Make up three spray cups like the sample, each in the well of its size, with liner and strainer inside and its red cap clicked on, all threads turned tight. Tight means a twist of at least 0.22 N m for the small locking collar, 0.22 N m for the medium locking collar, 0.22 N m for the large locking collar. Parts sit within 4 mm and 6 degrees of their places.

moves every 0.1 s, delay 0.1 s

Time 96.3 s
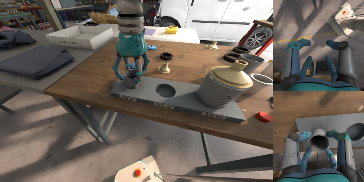C546 R499545315500600500543500410057t500465623i535500623m500536623r465500623e569474325 L388507261500600500593500536058t500535623i535500623m500464623r464500623e364445194 E479546

R503479499t500489500m500510500
R508469500
R519458501i504500500
R532453501
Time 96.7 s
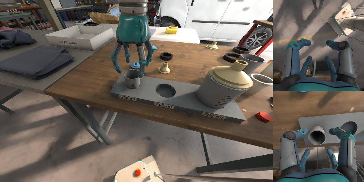C546 R501535315499600500543500410078t500454623i545500623m500546623r454500623e571470326 L388507261500600500593500536058t500535623i535500623m500464623r464500623e364445194 E479546

R545460500500499499500
R554469500
R559478500
R561484500
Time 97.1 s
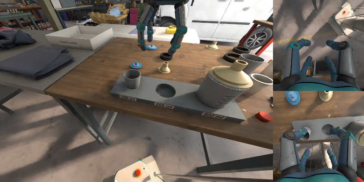C546 R518521316500600500543500410079t500454623i546500623m500546623r454500623e589459323 L388507261500600500593500536058t500535623i535500623m500464623r464500623e364445194 E479546

R562489499e562482468
R563492498
R562495498
R563497498
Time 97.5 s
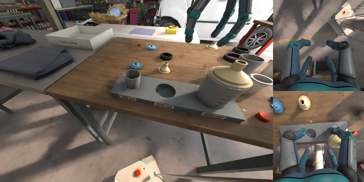C546 R547516315500600500544500410079t500454623i546500623m500546623r454500623e616451310 L388507261500600500593500536058t500535623i535500623m500464623r464500623e364445194 E479546

R563499497
R563501496
R563504495
R562507495501500499500
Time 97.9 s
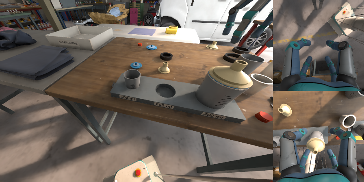C546 R574516314500600500543500410079t500454623i546500623m500546623r454500623e635444286 L388507261500600500593500536058t500535623i535500623m500464623r464500623e364445194 E479546

R561512495
R557517494
R548525495e503493476
R537530496e502500490
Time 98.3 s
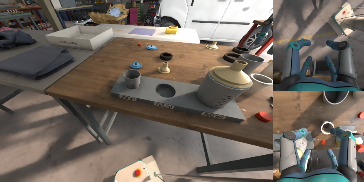C546 R599523311500600500543500410079t500454623i546500623m500546623r454500623e641436264 L388507261500600500593500536058t500535623i535500623m500464623r464500623e364445194 E479546

R522529498
R510524499
R502516500
R500509500
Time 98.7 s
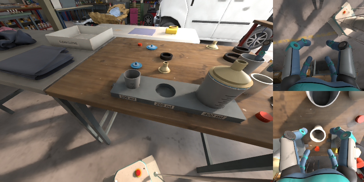C546 R607535311500600500543500410079t500454623i546500623m500546623r454500623e641437263 L388507261500600500593500536058t500535623i535500623m500464623r464500623e364445194 E479546

hold
hold
hold
R499512498t500506500i494500500m500494500r506500500
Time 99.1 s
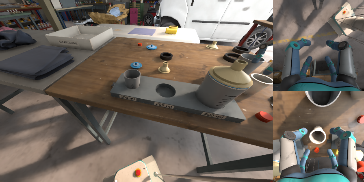C546 R607536311500600500543500410079t500454623i546500623m500546623r454500623e641438265 L388507261500600500593500536058t500535623i535500623m500464623r464500623e364445194 E479546

R498525498t500512500i488500500m500488500r512500500
R498526498t500512500i488500500m500488500r512500500
R499519499t500512500i488500500m500488500r512500500
R500511499t500511500i488500500m500488500r512500500
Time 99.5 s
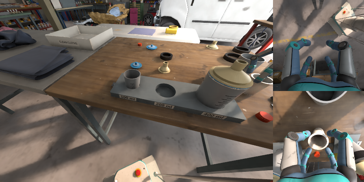C546 R606545310500600500543500410058t500465623i536500623m500536623r464500623e641441270 L388507261500600500593500536058t500535623i535500623m500464623r464500623e364445193 E479546

R500504499t500502499i496500499m500496499r503500499
Rt500504498i494500498m500493498r506500498
hold
Ri496500499
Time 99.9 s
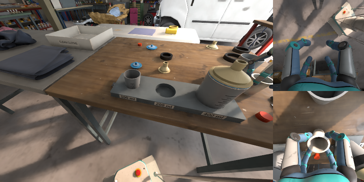C546 R606548310500600500543500410048t500470622i530500623m500531623r470500622e641442272 L388507261500600500593500536058t500535623i535500623m500464623r464500623e364445194 E479546

R500499500r504500499
Rt500502500
R500495500i496500499
R500489499
R499480499
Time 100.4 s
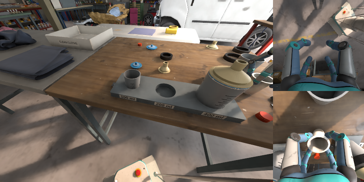C546 R606547310500600500543500410047t500470622i530500622m500531623r470500622e641442272 L388507261500600500593500536058t500535623i535500623m500464623r464500623e364445194 E479546

R497471500
R493462502
R487455502
R476452504
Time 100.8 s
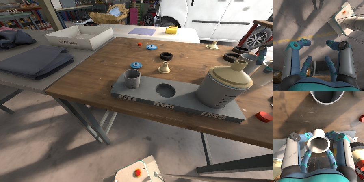C546 R605536310500600500543500410047t500470622i530500622m500531623r470500622e641438266 L388507261500600500593500536058t500535623i535500623m500464623r464500623e364445194 E479546

R466454505
R456460506
R449469507
R443478507
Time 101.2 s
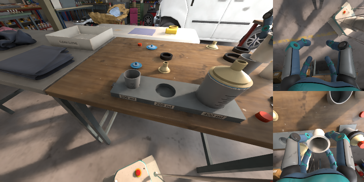C546 R591517313501600500543500410047t500470622i530500622m500531623r470500622e641437267 L388507261500600500593500536058t500535623i535500623m500464623r464500623e364445194 E479546

R441485507
R440491506499500501500e473515559
R439495504
R440498503
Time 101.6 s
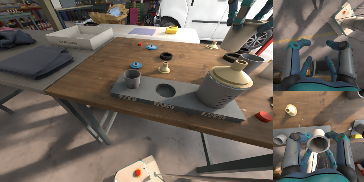C546 R563510316500600500544500410047t500470622i530500622m500531623r470500622e633444290 L388507261500600500593500536058t500535623i535500623m500464623r464500623e364445194 E479546

R439502501
R438504500
R438505499
R440507497e440511532
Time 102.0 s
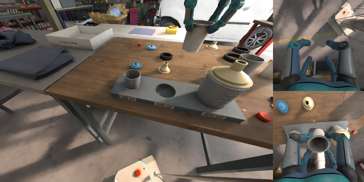C546 R537511317501600500543500410047t500470622i530500622m500531623r470500622e612451312 L388507261500600500593500536058t500535623i535500623m500464623r464500623e364445193 E479546

R440508495e440508525
R440511494500500501500
R443514493
R453518494
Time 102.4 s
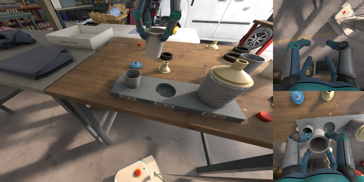C546 R511516315501600500543499410047t500470622i530500622m500531623r470500622e586455324 L388507261500600500593500536058t500535623i535500623m500464623r464500623e364445194 E479546

R466521495
R482520497
R493516498
R499510499
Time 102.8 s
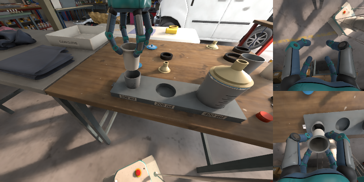C546 R498525314500600500543500410047t500470622i530500622m500531623r470500622e570461326 L388507261500600500593500536058t500535623i535500623m500464623r464500623e364445193 E479546

R500504499
hold
R501499499
hold
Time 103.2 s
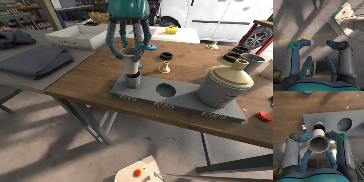C546 R498527314500600500544500410047t500470622i530500622m500531623r470500622e569463326 L388507261500600500593500536058t500535623i535500623m500464623r464500623e364445194 E479546

hold
R502502502
R503506505
R502509504
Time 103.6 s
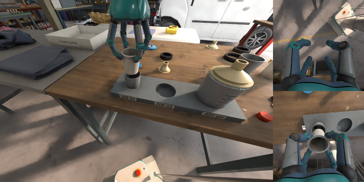C546 R499528315500600500543500410047t500470622i530500622m500531623r470500622e570464326 L388507261500600500593500536058t500535623i535500623m500464623r464500623e364445194 E479546

R501511501
R500517499
R500522499
R500521499i496499499
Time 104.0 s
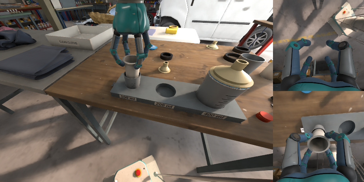C546 R499534315500600500544500410047t500470622i530500622m500531623r470500622e570467326 L388507261500600500593500536058t500535623i535500623m500464623r464500623e364445194 E479546

R500517499i496499499
R500511499i496499499
R500505500i496499499
R500501500i496499499
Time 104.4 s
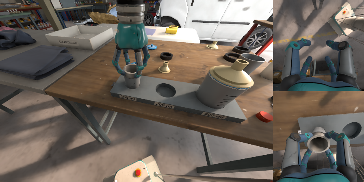C546 R499541315500600500544500410047t500470622i530500622m500531623r470500622e569472326 L388507261500600500593500536058t500535623i535500623m500464623r464500623e364445194 E479546

Ri496499499
R501499499i496499499
Ri496499499
Ri496499499
Ri496499499m499494498
R500499499t500501500i498500500m500497500r502500500
R500501499t500501500i499500500m500500501r501500500
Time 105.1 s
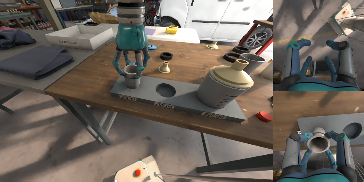C546 R499542315500600500544500410047t500470622i530500622m500530622r470500622e569472326 L388507261500600500593500536058t500535623i535500623m500464623r464500623e364445194 E479546

R500502499t500499500i502500500m500502500r498500500
R500502500t500497500i503500500m500503500r497500500
R500502500t500495500i504500500m500504500r496500500
R501501499t500491500i508500500m500509500r491500500
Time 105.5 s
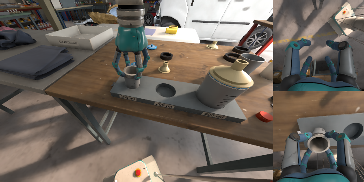C546 R499543315500600500544500410050t500469623i532500623m500532623r468500622e569473326 L388507261500600500593500536058t500535623i535500623m500464623r464500623e364445194 E479546

R501497499t500484500i516500500m500519500r480500500
R500491499t500478500i523500500m500526499r474500500
R501483500t500482500i519500500m500519499r481500500
R503475500m500510500r490500500
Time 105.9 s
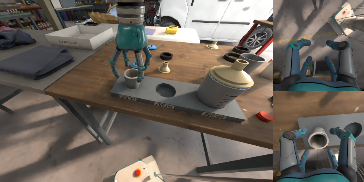C546 R499541315500600500544500410091t500449623i550500623m500553623r447500623e569472326 L388507261500600500593500536058t500535623i535500623m500464623r464500623e364445193 E479546

R513469502t500496500m500502500r498500500
R527467504
R543471507
R555477510i501500500e556478490
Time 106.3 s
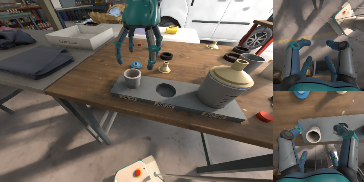C546 R505530316500600500543500410103t500442623i557500623m500558623r442500623e576465326 L388507261500600500593500536058t500535623i535500623m500464623r464500623e364445193 E479546

R561484511
R563488512
R564492512
R564494512
